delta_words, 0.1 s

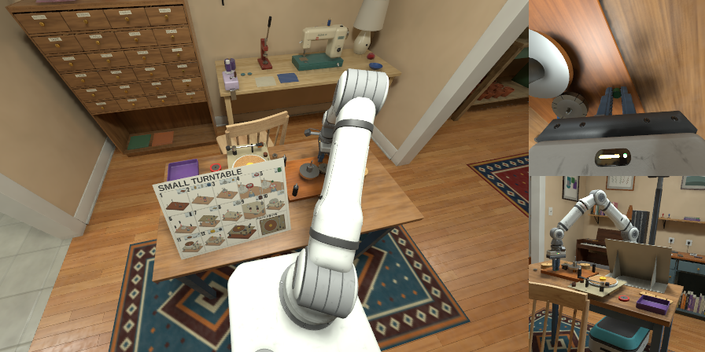R 275 701 671, 0 100 0, 11 0 99, 14. Base. Head -11 51. Camera 1546, 0 78 62, 100 0 0

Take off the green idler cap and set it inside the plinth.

R down 6 tipaway 0 close 7 B500500500
